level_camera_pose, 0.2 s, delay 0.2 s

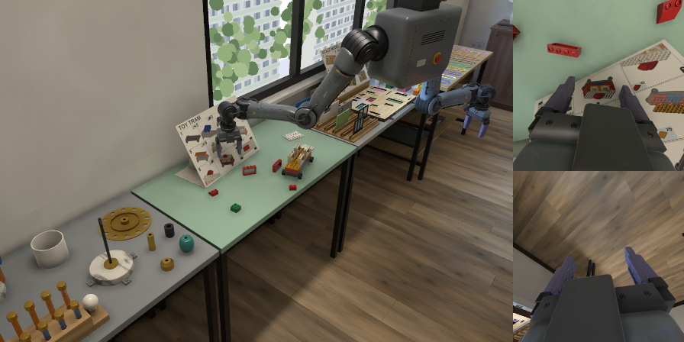R 1126 1003 1935, 0 100 0, 34 0 -94, 94. L -122 972 1647, 0 100 1, -96 1 -29, 84. Base. Camera 1080, 0 54 84, 100 0 0
R781751734500600500534500406094 L470743662500600501404501471084 B500500500

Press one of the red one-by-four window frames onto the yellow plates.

R782751734500600500534500406094 B455450500
